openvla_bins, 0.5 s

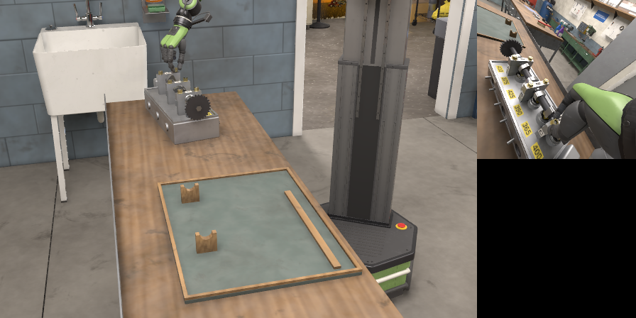R -215 -317 1938, 1 91 42, -60 35 -72, 6, tips 17 32 125, 15 63 125, 7 45 70, -11 41 61. Base. Camera 1562, -1 -90 -43

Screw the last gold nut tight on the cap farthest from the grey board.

128 128 128 128 128 128 1 123 136 128 133 120 127 128 128 128 128 128 128 128 128 128
